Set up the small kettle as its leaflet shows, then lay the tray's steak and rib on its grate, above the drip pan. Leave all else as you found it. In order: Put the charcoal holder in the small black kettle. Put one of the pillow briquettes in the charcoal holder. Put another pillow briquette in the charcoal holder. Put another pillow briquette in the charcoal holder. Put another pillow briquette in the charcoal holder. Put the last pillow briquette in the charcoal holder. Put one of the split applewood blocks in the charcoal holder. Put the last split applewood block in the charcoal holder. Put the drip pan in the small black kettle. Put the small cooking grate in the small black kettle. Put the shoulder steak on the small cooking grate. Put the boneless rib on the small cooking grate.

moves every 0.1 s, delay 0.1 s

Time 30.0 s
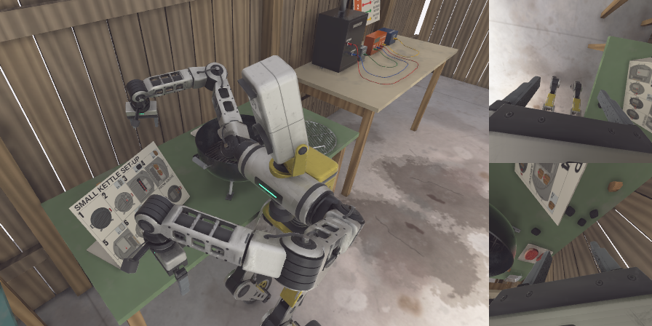C539 R396674520482590540405494471075e471628529 L460673352500600500433500574110e530629334

R470500545504484501500
R470500545504484501500
R470500544504484501500
R470500544504484501500
R470501544504485501500
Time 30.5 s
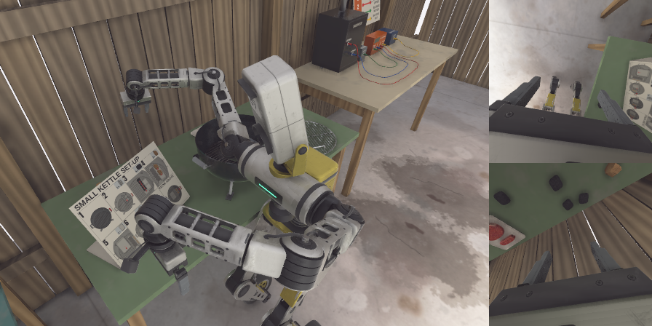C539 R380674544469587538417495444075e468634531 L460673352500600500433500574110e530629334

R471504541504485501500
R477513531504484501500
R485524519504485502500
R493536505504486502500
R500546495503488501500
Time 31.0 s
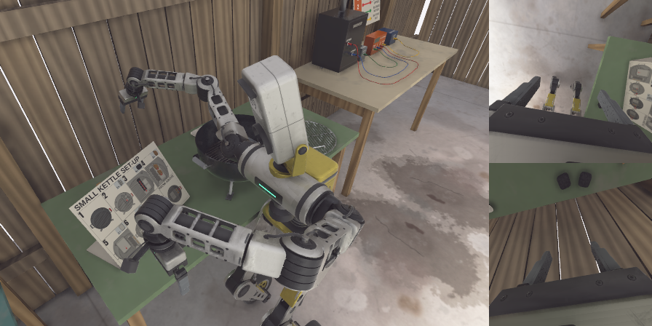C539 R369684558457584534436499423075e464642533 L460673352500600500433500574110e530629334

R503551491502492501500
R505552490501495501500
R505552490e500509503
R505551491
R505551491
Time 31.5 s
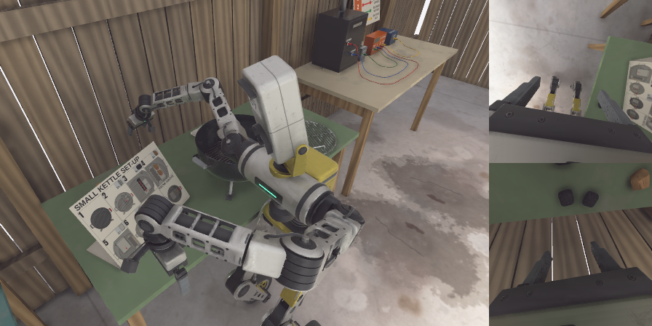C539 R372712553454583532443500418075e466646535 L460673352500600500433500574110e530629334

R506551491
R506550491
R505546492
R503533494
R502520497
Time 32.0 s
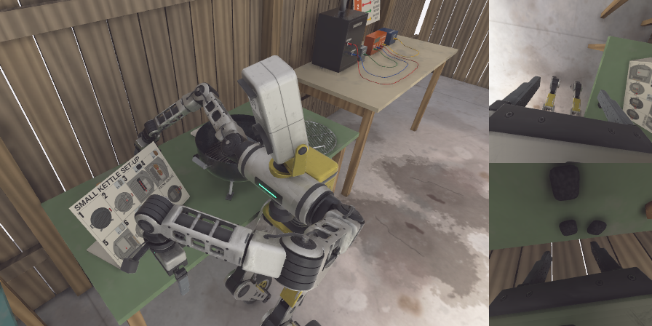C539 R374737549454583532443500418075e459651533 L460673352500600500433500574110e530629334

R502509499
hold
hold
hold
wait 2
Re502501501
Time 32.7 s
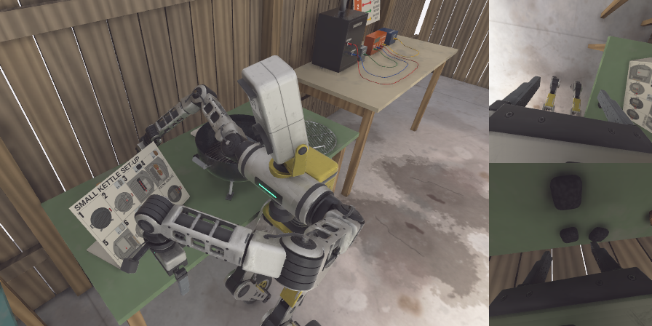C539 R375739549454583532443500418075e458651532 L460673352500600500433500574110e530629334

R501499501
hold
hold
hold
R496513502
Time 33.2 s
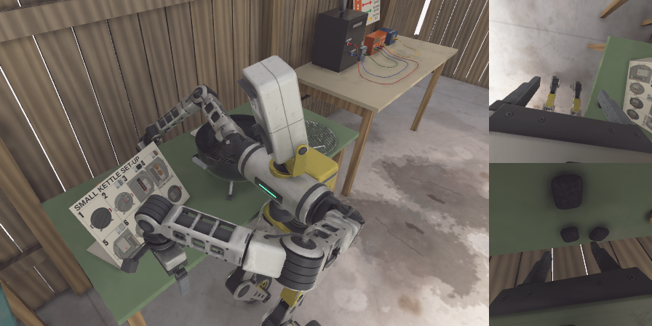C539 R375739549454583532443500418075e459651533 L460673352500600500433500574110e530629334

R493526505
R492531506
R493528506
R494522505
R495517503
